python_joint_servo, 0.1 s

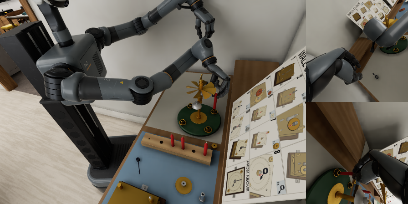R joints 73 15 -59 55 25 -109 62, 689 -112 126, -26 -44 -86, 87 -50 0, 2, tips 17 37 123, 24 52 124, 6 58 125, -14 42 56. L joints 70 52 -33 81 86 -82 -11, 682 181 284, 0 -1 -100, -65 76 -1, 15, tips 17 -31 123, 25 -63 124, 6 -63 124, -13 -41 67. Torso joints 562. Base. Camera 475 -691 629, -11 74 -66, 99 2 -14
right.servo_j([1.278, 0.258, -1.031, 0.966, 0.428, -1.899, 1.076])
right.gripper.move(0.002)
right.move_thumb(0.017, 0.037, 0.123)
right.move_index(0.024, 0.052, 0.124)
right.move_middle(0.006, 0.058, 0.125)
right.move_ring(-0.014, 0.042, 0.056)
left.servo_j([1.216, 0.914, -0.582, 1.416, 1.506, -1.439, -0.197])
left.gripper.move(0.015)
left.move_thumb(0.017, -0.031, 0.123)
left.move_index(0.025, -0.063, 0.124)
left.move_middle(0.006, -0.063, 0.124)
left.move_ring(-0.013, -0.041, 0.067)
torso.move(0.562)
base.move(0.000, 0.000, 0.000)

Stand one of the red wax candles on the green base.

right.servo_j([1.262, 0.264, -1.020, 0.976, 0.427, -1.881, 1.088])
right.gripper.move(0.000)
right.move_thumb(0.017, 0.049, 0.119)
right.move_index(0.024, 0.049, 0.123)
right.move_middle(0.006, 0.050, 0.121)
right.move_ring(-0.013, 0.042, 0.056)
left.move_index(0.024, -0.062, 0.124)
left.move_middle(0.006, -0.062, 0.124)
